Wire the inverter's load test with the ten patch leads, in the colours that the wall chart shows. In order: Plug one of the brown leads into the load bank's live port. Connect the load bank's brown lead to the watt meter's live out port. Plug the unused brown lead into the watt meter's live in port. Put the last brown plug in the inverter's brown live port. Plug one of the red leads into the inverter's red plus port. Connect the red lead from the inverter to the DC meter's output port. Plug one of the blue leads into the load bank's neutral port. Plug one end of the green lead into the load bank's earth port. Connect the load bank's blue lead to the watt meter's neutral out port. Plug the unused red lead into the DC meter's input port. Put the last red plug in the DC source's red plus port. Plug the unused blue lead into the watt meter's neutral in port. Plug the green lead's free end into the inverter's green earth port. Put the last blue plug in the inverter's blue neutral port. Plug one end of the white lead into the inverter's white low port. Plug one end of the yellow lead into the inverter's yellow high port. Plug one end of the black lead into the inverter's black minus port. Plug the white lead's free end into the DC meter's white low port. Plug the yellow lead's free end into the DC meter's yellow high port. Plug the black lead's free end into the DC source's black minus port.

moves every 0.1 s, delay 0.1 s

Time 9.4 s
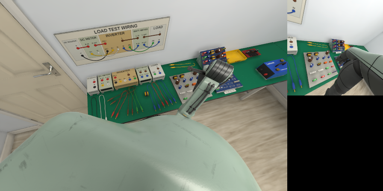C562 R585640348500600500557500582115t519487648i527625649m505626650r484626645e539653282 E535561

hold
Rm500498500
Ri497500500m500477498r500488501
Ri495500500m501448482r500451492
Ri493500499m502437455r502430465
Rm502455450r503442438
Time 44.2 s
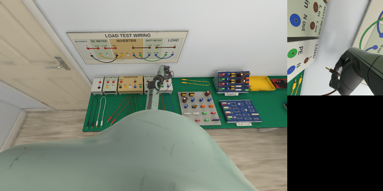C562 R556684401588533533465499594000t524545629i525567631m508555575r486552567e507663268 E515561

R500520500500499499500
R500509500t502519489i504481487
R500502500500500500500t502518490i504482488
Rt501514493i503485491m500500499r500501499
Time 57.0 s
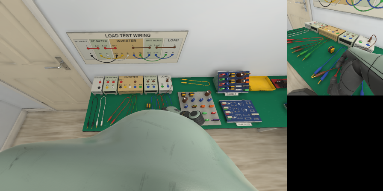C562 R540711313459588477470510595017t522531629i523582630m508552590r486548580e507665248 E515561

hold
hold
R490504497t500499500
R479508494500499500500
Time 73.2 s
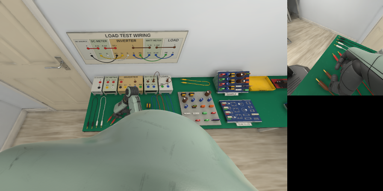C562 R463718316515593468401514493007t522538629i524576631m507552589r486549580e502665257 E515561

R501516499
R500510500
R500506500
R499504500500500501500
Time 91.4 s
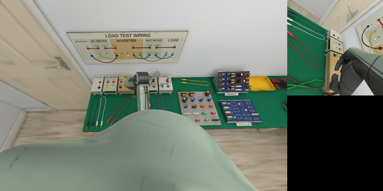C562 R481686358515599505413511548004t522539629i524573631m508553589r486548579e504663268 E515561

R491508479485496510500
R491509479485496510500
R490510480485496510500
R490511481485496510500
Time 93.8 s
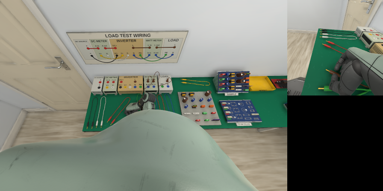C562 R478723319495590457410514540004t522539629i524573631m508553589r486548579e505665250 E515561

R497503502502500502500
R495501503503500505500
R493500503503500506500
R493501503502500506500
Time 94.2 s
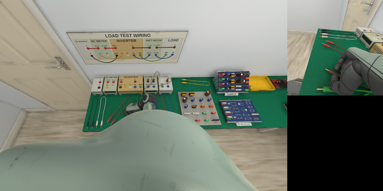C562 R476724320491591460409509540004t523539629i524573631m508553589r486548579e505665249 E515561

R496502502501500504500
hold
hold
Rt499501499
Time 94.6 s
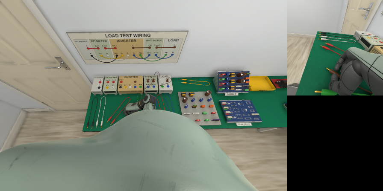C562 R474724321487591461409504541004t523540629i524573631m508553589r486548579e505665250 E515561

Rt499500500i500498500
Ri500495500
R500501500
Ri501495500
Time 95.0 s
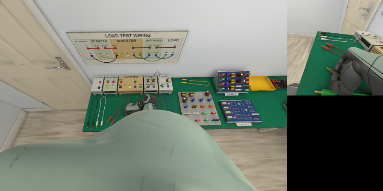C562 R474724321487591461409504541001t522540629i524569631m508553589r486548579e505665250 E515561

Ri501495500
Rt501505498i501496498
Rt502514493i502489493m500500497r500500497
Rt503522488i504483487m500500496r500500496
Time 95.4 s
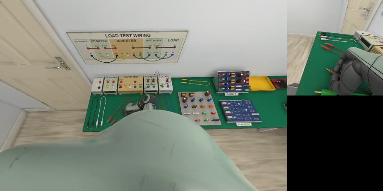C562 R474724321487591461409504541000t523541628i525566631m508553589r486548579e505665250 E515561

Rt502517492i503486491
Rt501512495i502490494m500500496r500500497
Rt501508496i502492495m500500496r500500497
Rt502510496i502491494m500500496r500500497
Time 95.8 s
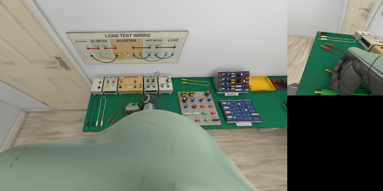C562 R474724321487591461409504541000t522543627i525566630m508553583r486548574e505665250 E515561

Rt502512495i502489493m500500496r500501497
Rt502511495m500500496r500501497
Rt502509496i502491495m500500497r500501497
Rt502510496i502490494m500500497r500501497
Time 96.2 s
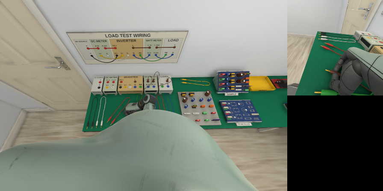C562 R474724321487591461409504541000t522543628i525566630m508553578r486549570e505665250 E515561

R500499500t502511495m500501497
R500494500503501499500t503513494i503488492m500501498r500502498
R500488500505501497500t502512494
R501481503507501495500t501508496i500492494
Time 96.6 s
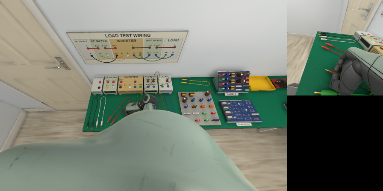C562 R475723321488593464409504541000t523543628i529566630m508554575r486551567e504665247 E515561

R502476507510502494500t502509496i496492495
R503471510512502492500t503509495i496492495
R503468513514502491500t503511494i500489493
R503468516514502491500t503513493i501487492
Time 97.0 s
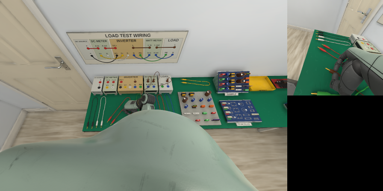C562 R476711325498598480411507545000t522543628i525566630m508554575r486552567e504665242 E515561

R504469518514503491500t503516492i503485491
R503471521515503491500t503518490i501483488
R503475524514502491500t504520488i499482487
R503478527514502490500t504518490i502483488
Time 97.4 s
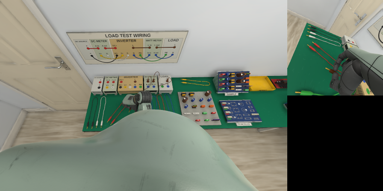C562 R478697336513599505414509551000t522543628i525566630m508554575r486552567e505665242 E515561

R502480529515502490500t503514493i502487492m500500499r500501499
R501484531515502491500t503510495i502491494m500501498
R501487532515503491500t503511494i501489493m500500499
R501489533515503491500t503513493i500487491m500500501r500499500
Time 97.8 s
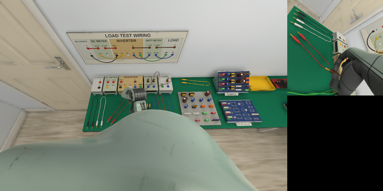C562 R480690349526594523417510555000t523543628i527566630m508555574r486553566e504665246 E515561

R501491533515502490500t503516492i502485490r500499501
R501493534515502490500t503518490i503483489
R501494534515502491500t503520488i504482487
R501496534515502491500
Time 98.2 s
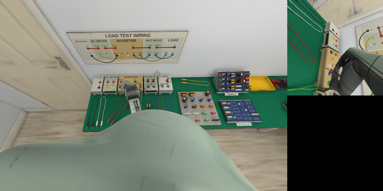C562 R481684367542580543421508561000t523543628i525566630m508554575r486552567e503665250 E515561

R502498535515502490500
R502501535515502490500
R502503535515503491500
R501505535516502491500
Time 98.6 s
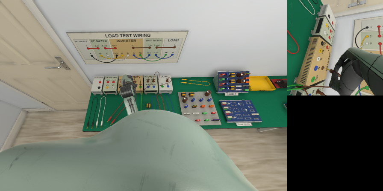C562 R482683384555561557425505566000t523543628i525566630m508554575r486552567e502665255 E515561

R501507534515502491500
R502510530514502491500
R501512526513501492500
R501516518510501493500
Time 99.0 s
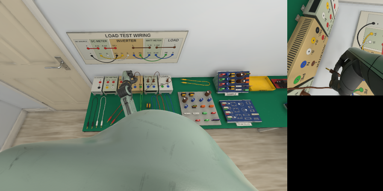C562 R483686398564540566428501569000t523543628i525566630m508554575r486552567e499664260 E515561

R500515509508501495500
R500510503
hold
hold
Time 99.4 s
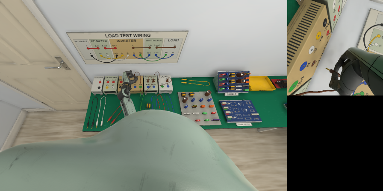C562 R483689401566532568429499570000t523543628i525566630m508554575r486552567e499664261 E515561

hold
hold
hold
hold
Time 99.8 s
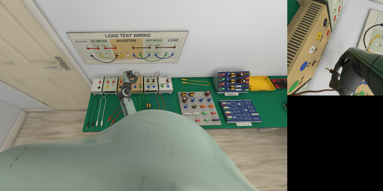C562 R483690401566532568429499570000t523543628i525566630m508554575r486552567e499664261 E515561

hold
hold
hold
hold
